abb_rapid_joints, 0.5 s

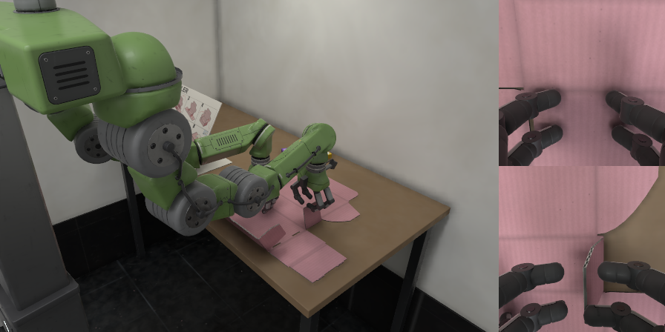R joints -2 20 40 42 147 116 -120, 634 -157 845, 12 10 -99, -10 -99 -11, 26, tips 18 -21 131, 18 21 131, -18 9 124, -18 -21 130. L joints -20 27 26 42 143 116 -115, 587 9 796, 1 -2 -100, -11 -99 2, 39, tips 18 29 146, 18 -27 144, -18 -26 144, -18 37 145. Torso joints 692. Base. Camera -218 -720 1541, 63 61 -49, 70 -72 0
T_ROB_R: MoveAbsJ [-1.8,19.6,40.1,42.0,146.7,116.4,-119.9], vmax, fine, tool0;
T_ROB_R: g_MoveTo 26.0;
T_ROB_R: Set_thumb [18.4,-21.3,130.8];
T_ROB_R: Set_index [18.4,20.7,130.5];
T_ROB_R: Set_middle [-18.4,8.8,124.1];
T_ROB_R: Set_ring [-18.4,-20.5,130.5];
T_ROB_L: MoveAbsJ [-19.8,26.8,26.4,41.8,142.6,115.6,-115.2], vmax, fine, tool0;
T_ROB_L: g_MoveTo 39.2;
T_ROB_L: Set_thumb [18.2,28.5,146.0];
T_ROB_L: Set_index [18.4,-26.6,144.4];
T_ROB_L: Set_middle [-18.4,-25.6,144.2];
T_ROB_L: Set_ring [-18.4,37.2,145.4];
Set_torso [691.9];
Set_base [0.0,0.0,0.0];

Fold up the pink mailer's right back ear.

T_ROB_R: MoveAbsJ [-6.7,24.0,31.6,40.1,152.4,106.8,-110.6], vmax, fine, tool0;
T_ROB_R: g_MoveTo 26.3;
T_ROB_R: Set_index [18.4,20.9,130.7];
T_ROB_R: Set_middle [-18.4,20.8,132.4];
T_ROB_R: Set_ring [-18.4,-20.8,130.6];
T_ROB_L: MoveAbsJ [-20.0,27.2,24.4,40.8,142.7,113.2,-113.9], vmax, fine, tool0;
T_ROB_L: g_MoveTo 48.4;
T_ROB_L: Set_thumb [18.3,31.6,146.5];
T_ROB_L: Set_index [18.4,-31.5,145.9];
T_ROB_L: Set_middle [-18.4,-31.4,146.7];
T_ROB_L: Set_ring [-18.4,32.9,146.8];
Set_torso [690.8];
Set_base [0.0,-0.1,0.0];
